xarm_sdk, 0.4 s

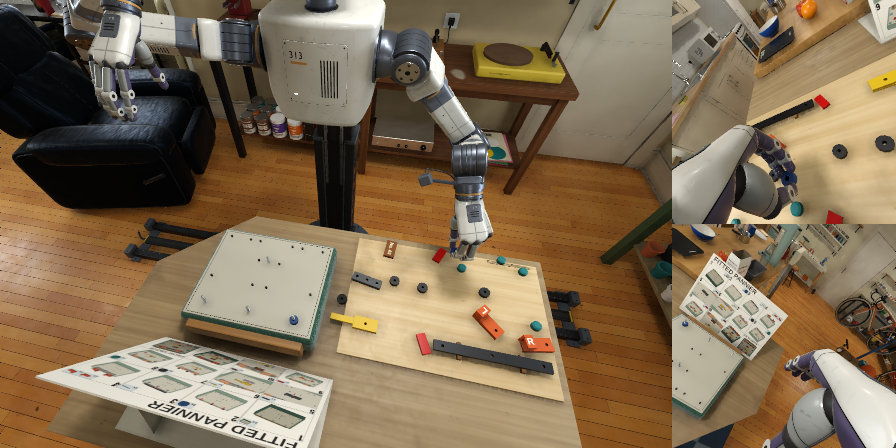R 408 -265 451, 0 0 -100, 100 0 0, 96, tips 15 -12 123, 21 106 124, 4 106 125, -13 107 122, -28 104 102. L 404 410 126, 0 0 -100, -94 -35 0, 11, tips 15 -34 124, 24 -59 125, 6 -61 124, -10 -42 56, -22 -42 51. Base. Camera 889 216 772, -61 -14 -78, -21 98 -1
right.set_servo_cartesian([407.7, -265.1, 450.7, -180.0, 0.1, 90.0])
right.set_gripper_position(850)
right.move_thumb(15.0, -12.0, 123.1)
right.move_index(21.1, 105.7, 124.2)
right.move_middle(4.0, 106.3, 125.3)
right.move_ring(-12.5, 106.7, 121.6)
right.move_little(-28.1, 104.4, 102.2)
left.set_servo_cartesian([404.4, 410.2, 125.6, -179.9, 0.1, -69.8])
left.set_gripper_position(97)
left.move_thumb(15.1, -34.3, 123.6)
left.move_index(23.8, -59.5, 124.8)
left.move_middle(6.4, -60.9, 124.4)
left.move_ring(-10.4, -42.2, 56.0)
left.move_little(-21.9, -42.2, 50.9)
base.move(0.0, 0.0, 0.0)

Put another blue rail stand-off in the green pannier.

right.set_servo_cartesian([407.6, -265.1, 450.4, -180.0, 0.0, 90.0])
left.set_servo_cartesian([453.1, 313.5, 132.5, -179.4, 0.1, -70.3])
left.set_gripper_position(0)
left.move_thumb(16.7, -48.0, 118.8)
left.move_index(22.5, -52.7, 122.5)
left.move_middle(6.0, -55.6, 122.0)
left.move_ring(-10.7, -42.4, 56.0)
left.move_little(-21.5, -42.2, 50.7)
base.move(0.0, -0.1, 0.0)
